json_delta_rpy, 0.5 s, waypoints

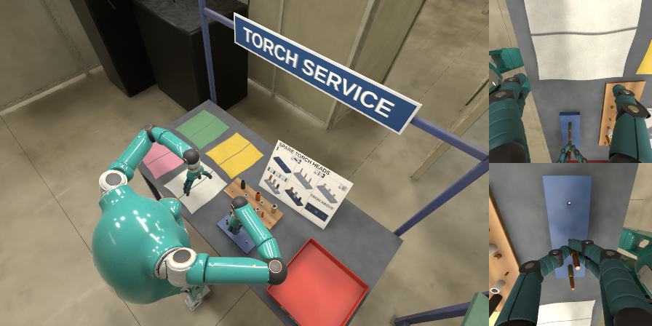R 330 -201 928, -9 0 -100, -100 -2 9, 0, tips 0 -8 145, 12 5 145, -12 12 147. L 341 94 988, -1 -1 -100, 100 -10 -1, 126, tips 0 75 145, 12 -74 147, -12 -74 147. Base. Camera 7 -566 2166, 41 41 -82, 70 -71 0

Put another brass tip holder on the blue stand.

{"right": {"position": {"x": -0.2, "y": 0.2, "z": -9.6}, "rotation": {"roll": 0.0, "pitch": 0.1, "yaw": 0.5}, "grip": 0.01, "thumb": {"thumb_x": 0.0, "thumb_y": 4.1, "thumb_z": -1.6}, "index": {"index_x": 0.0, "index_y": 0.4, "index_z": 0.1}, "middle": {"middle_x": 0.0, "middle_y": -7.8, "middle_z": -3.0}}, "left": {"position": {"x": -0.5, "y": 0.8, "z": 0.7}, "rotation": {"roll": -0.3, "pitch": -0.1, "yaw": 0.0}}, "base": {"forward": -0.7, "left": 0.2, "turn_left": 0.0}}
